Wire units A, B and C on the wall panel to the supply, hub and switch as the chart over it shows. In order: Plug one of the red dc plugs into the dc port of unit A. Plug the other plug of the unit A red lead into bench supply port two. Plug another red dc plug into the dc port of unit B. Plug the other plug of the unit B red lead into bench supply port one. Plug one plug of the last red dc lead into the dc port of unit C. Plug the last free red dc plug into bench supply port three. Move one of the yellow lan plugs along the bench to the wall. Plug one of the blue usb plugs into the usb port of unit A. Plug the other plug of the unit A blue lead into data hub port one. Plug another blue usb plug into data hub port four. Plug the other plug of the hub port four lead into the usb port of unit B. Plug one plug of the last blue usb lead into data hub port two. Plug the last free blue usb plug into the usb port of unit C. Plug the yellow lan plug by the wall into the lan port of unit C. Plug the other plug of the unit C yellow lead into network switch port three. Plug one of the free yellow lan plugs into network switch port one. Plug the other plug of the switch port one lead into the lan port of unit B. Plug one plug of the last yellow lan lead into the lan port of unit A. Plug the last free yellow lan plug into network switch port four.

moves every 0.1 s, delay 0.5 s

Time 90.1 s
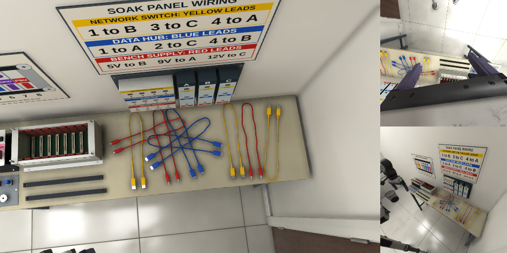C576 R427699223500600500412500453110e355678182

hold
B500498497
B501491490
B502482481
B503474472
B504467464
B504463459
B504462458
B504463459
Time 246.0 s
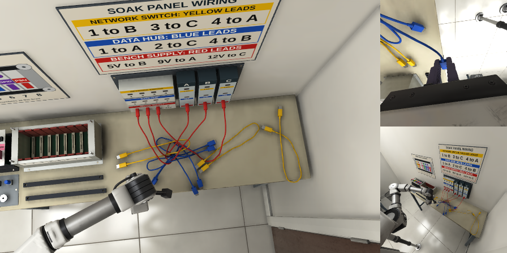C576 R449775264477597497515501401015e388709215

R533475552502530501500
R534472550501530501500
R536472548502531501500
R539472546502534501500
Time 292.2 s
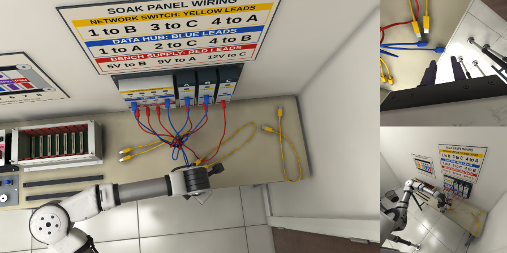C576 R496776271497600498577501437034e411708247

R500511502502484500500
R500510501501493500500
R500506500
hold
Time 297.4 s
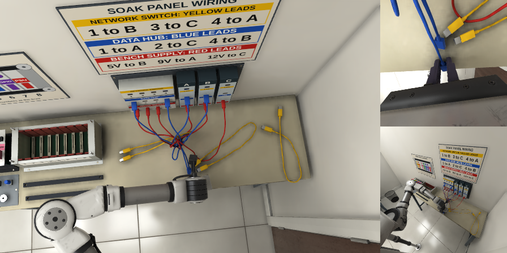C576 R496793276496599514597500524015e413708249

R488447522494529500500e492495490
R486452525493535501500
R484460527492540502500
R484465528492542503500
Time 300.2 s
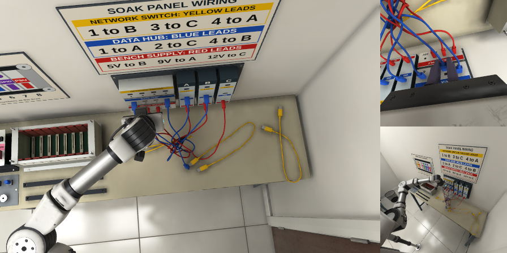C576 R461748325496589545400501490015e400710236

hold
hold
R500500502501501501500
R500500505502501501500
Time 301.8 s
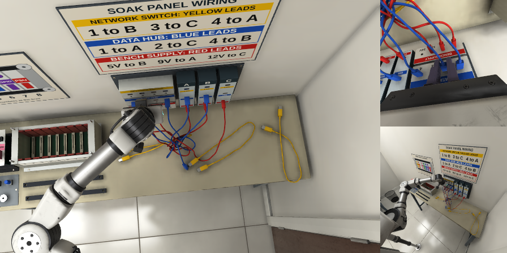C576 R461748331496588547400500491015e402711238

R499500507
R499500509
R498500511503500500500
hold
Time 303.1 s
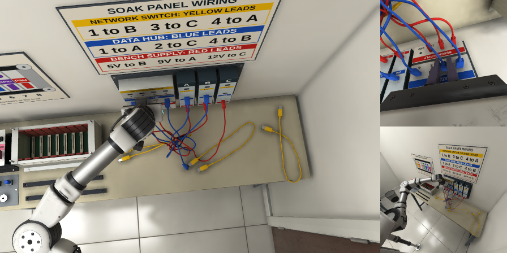C576 R461748333496588548400500492015e402711239

hold
hold
hold
hold
hold
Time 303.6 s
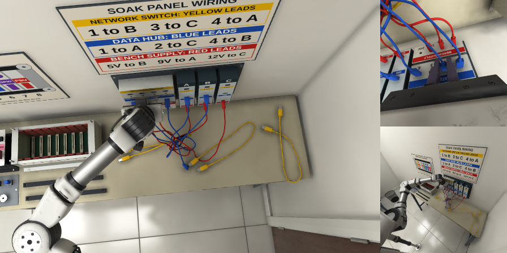C576 R461748333496588548400500492015e402711239

hold
R500496497
R501492493
R502485488499499500500
R503481482497496500500
R506484474493488501500e507483502
R509490468487479501507e515481510
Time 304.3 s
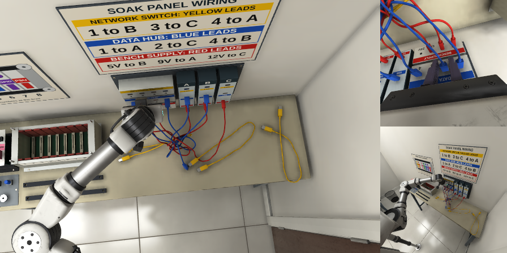C576 R461748332496588548400500492024e402711239

R512499462481470500500
R515505458477464498500
R515509458476461495500
R515510459476460492500e513491508
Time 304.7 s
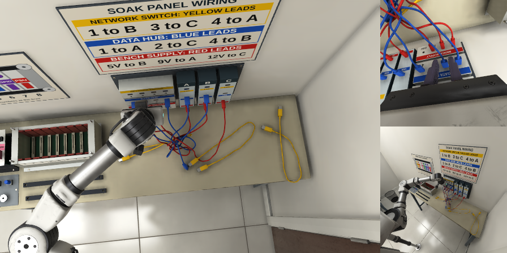C576 R461743327494589546401499489024e402707237

R514511462477459489500e503495500
R514510464479458486500e491506494
R514513468482458484500e480517488
R513515471484459482500
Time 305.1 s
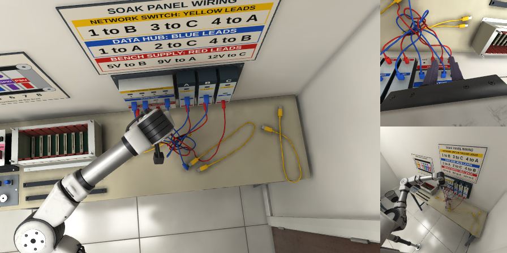C576 R466741312482597519412493453031e409700242

R513517475487459480500
R512520478490458479500
R511524483493457478500
R511528489495457478500
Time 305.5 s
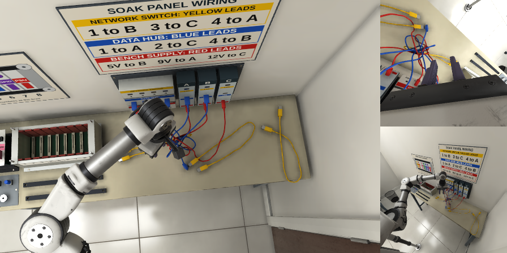C576 R472745296497598480450481416031e410699243

R511534496498458478500e468541443
R509540502500460479500
R507543509502464482500
R505543514503469485500
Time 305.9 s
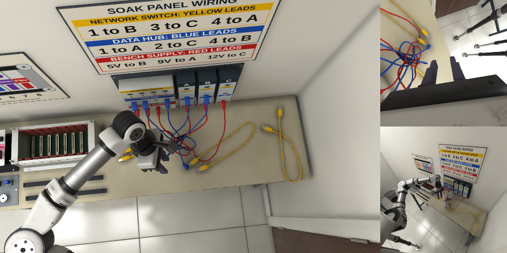C576 R477752285538588472498471404031e397710232

R504535513503478490500
R502524510503487494500
R500512506502494498500
hold
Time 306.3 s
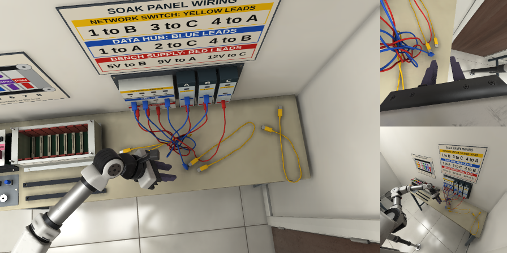C576 R481766283571571502542460418031e384727210

hold
hold
R504503502
R509506504500499500500
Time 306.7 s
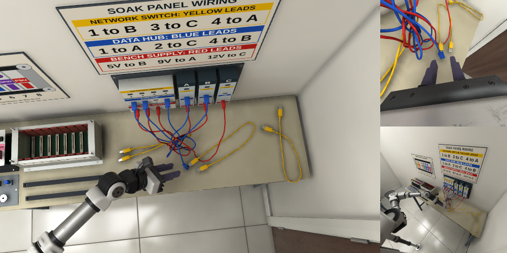C576 R483780288576558528560454434031e381737200

R513509506499499500500
R514510506
R513510506
R511508505
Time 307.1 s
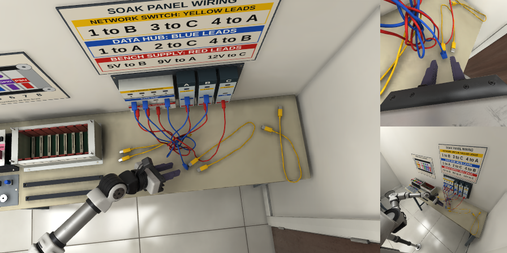C576 R483781288576558530561455435031e381738200

R509507504
R506505503
R503502501
hold
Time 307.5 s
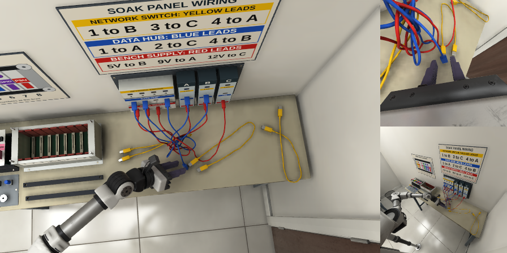C576 R488785290576558530561454436031e383737206

hold
R500500500
R500500500500500500469
hold
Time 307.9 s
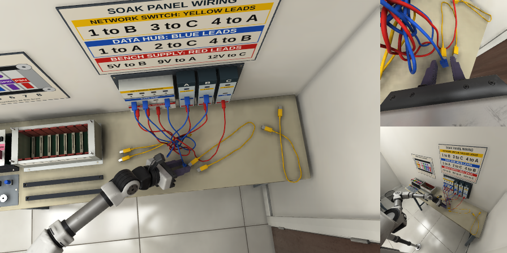C576 R492788292576558530561454436031e384738210

hold
hold
hold
hold
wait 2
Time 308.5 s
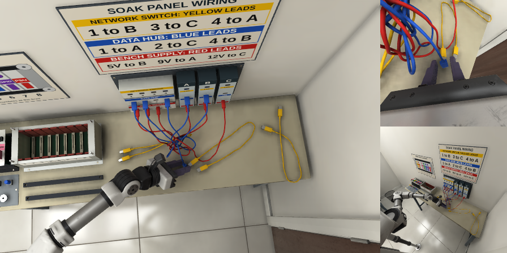C576 R492788292576558530561454436022e384737210

R500497497
R500493493500500501500
R502484488499503504500
R503476485498507509500
R507468485496513517500
R510463488494518524500
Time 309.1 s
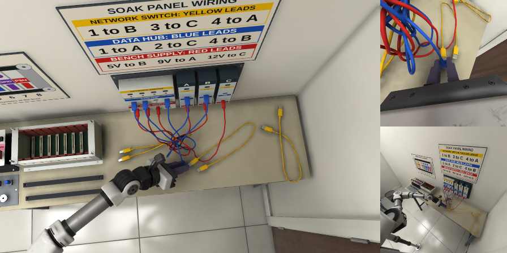C576 R492788292576558530561454436015e384737210

R512462491493522530500
R513463495493524532500
R514465501495526533500e554455556
R515469506497528532500e558477557
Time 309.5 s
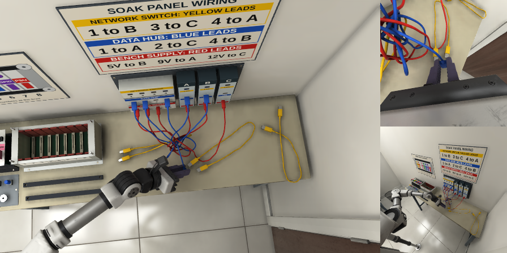C576 R492780287572565524561458433015e384729211

R514473510499528532500e560496556
R514476513502528532500e563492547
R514479516504529530500
R515482518505531527500
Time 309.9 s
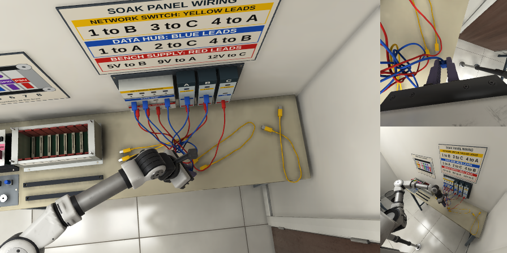C576 R497765283541591499551476417015e397703229

R517486522505534523500
R518490526505537519500
R519492529506538517500
R519494530507539515500
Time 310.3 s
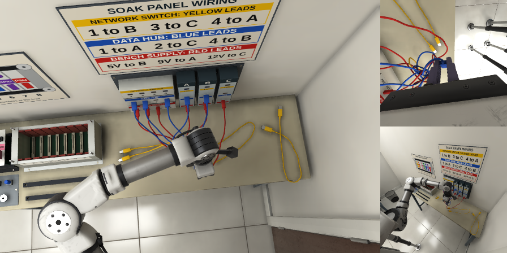C576 R503753288494600492520493402015e421696251

R518495532508540512500
R517498535508541508500e500510505
R516500537507541504500e486518505
R514502539506540500500e476528506
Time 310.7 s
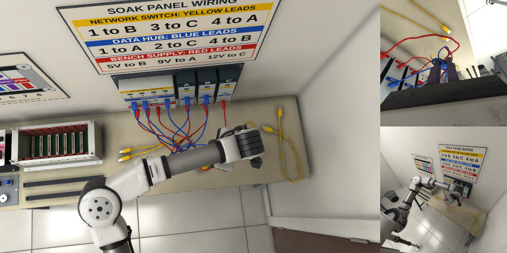C576 R510747297464593510472500404015e444689258

R512502539505538499500e473527504
R511502537504533498500
R507502532503524498500
R503501527502515499500
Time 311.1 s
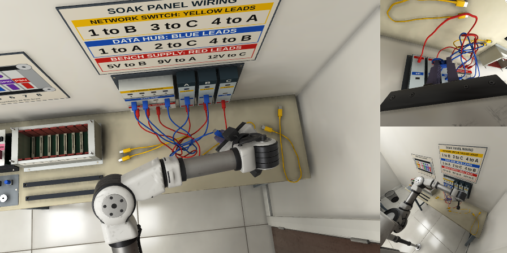C576 R518745310465584541424501435015e452688260

R501501519501507499500
R500500512
R500500505
hold
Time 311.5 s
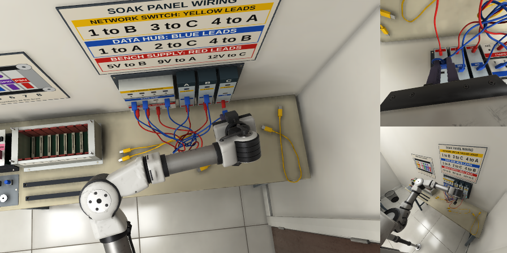C576 R523746326492581558402505480015e443698262

hold
hold
hold
R500500503501500500500
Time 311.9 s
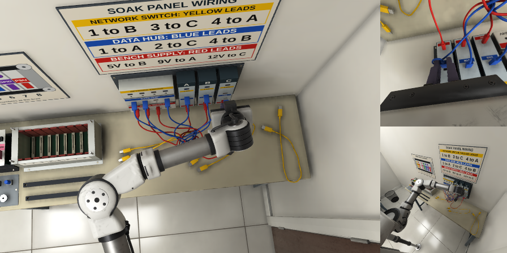C576 R523746333499581559401506489015e441701262

R500500507502501500500
R500500508
R500500507
R500500506
R499501507
R499500508501500500500
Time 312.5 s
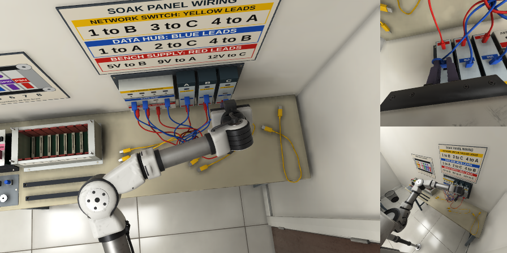C576 R523746334498580560401506489015e441701262

R499500509502500500500
R499501511503500500500
R499501513504500500500
hold
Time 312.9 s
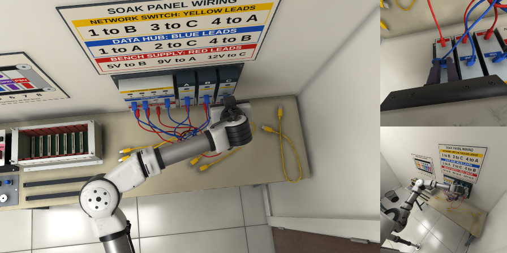C576 R523746336499580560401506490015e441702263

R499501512
hold
hold
hold
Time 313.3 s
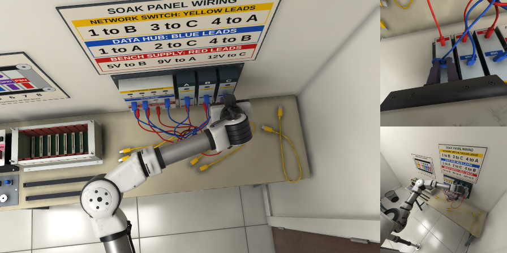C576 R523746337499580561401506490015e442702263

R499501510503500500500
R499501512
R499501513
R499501512
R499500507502500499500
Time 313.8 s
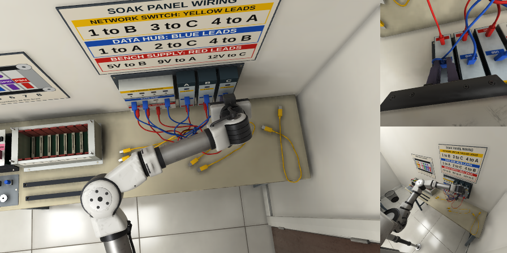C576 R523746338499579561401506490015e442702263

R500500502501500499500
R500500500500500500500
R500500499
R500500499500499500500
hold
